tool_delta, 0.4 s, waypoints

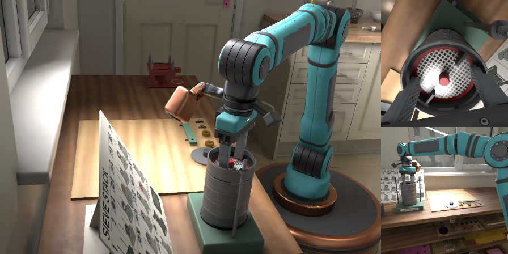R 125 451 767, 1 100 0, -51 0 -86, 71. Camera 647, 3 44 90, 100 -7 0

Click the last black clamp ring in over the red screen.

R500500502500500500511
